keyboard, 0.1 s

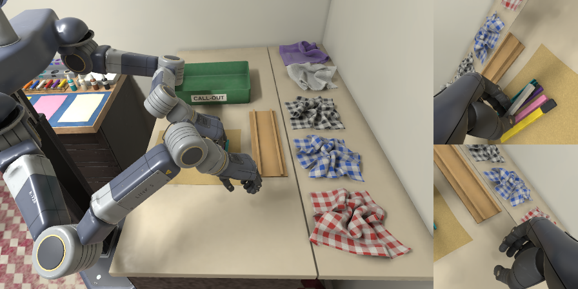R 16 555 423, 0 100 1, 92 0 38, 21, tips 15 29 124, 21 65 125, 4 65 125, -13 66 122, -27 68 109. L -52 594 605, 3 96 27, -100 0 9, 4, tips 15 -38 124, 20 -58 125, 4 -56 126, -13 -51 122, -28 -53 109. Base. Camera 641, -5 70 72, 100 7 0

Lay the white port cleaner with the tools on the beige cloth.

L> x4
